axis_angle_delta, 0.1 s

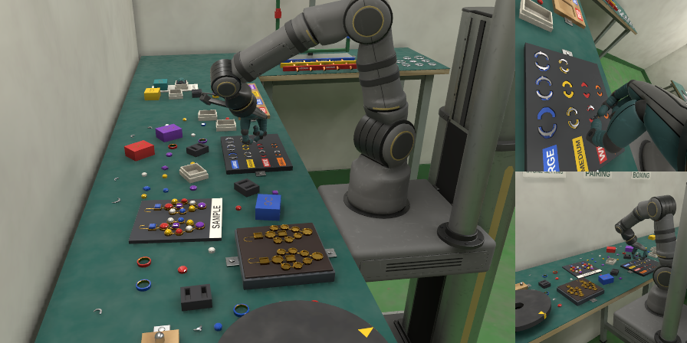R 322 -165 48, 0 0 -100, -75 -66 0, 3, tips 15 27 91, 15 48 92, 5 37 55. Base. Camera 447 901 504, -11 -89 -45, -99 12 0

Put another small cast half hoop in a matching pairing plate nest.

position: -3.7 -3.9 -0.8; rotation: 0.00 0.00 -1.00 21.5; gripper: 0.0; thumb: 0.0 0.3 -0.1; index: 0.0 -0.3 -0.2; middle: 0.0 0.0 0.2
